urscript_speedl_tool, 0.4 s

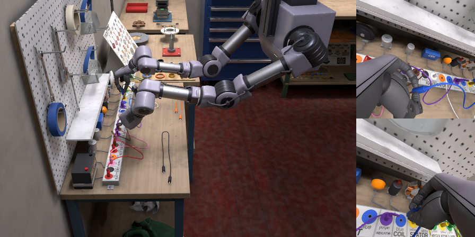R -269 897 1577, -5 100 -2, -94 -4 35, 3, tips 15 37 124, 21 55 125, 5 55 125, -12 43 56, -28 40 50. L -191 881 1323, 14 56 82, 84 -51 20, 1, tips 15 -34 108, 22 -55 110, 5 -45 63, -12 -43 56, -28 -40 51. Base. Camera 1000, 0 56 83, 100 0 0

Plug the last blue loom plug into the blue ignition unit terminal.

speedl(in_tool([-0.003, 0.002, 0.064, 0.00, 0.00, 0.00]), a=5) # right
rq_move(255) # right
set_thumb([0.000, 0.000, 0.000]) # right
set_index([0.000, 0.000, 0.000]) # right
set_middle([0.000, 0.000, 0.000]) # right
set_ring([0.000, 0.000, 0.000]) # right
set_little([0.000, 0.000, 0.000]) # right
speedl(in_tool([0.000, 0.000, 0.000, 0.00, 0.00, 0.00]), a=5) # left
rq_move(255) # left
set_thumb([0.000, 0.000, 0.000]) # left
set_index([0.000, 0.000, 0.000]) # left
set_middle([0.000, 0.000, 0.000]) # left
set_ring([0.000, 0.000, 0.000]) # left
set_little([0.000, 0.000, 0.000]) # left
set_base([0.000, 0.000, 0.000])
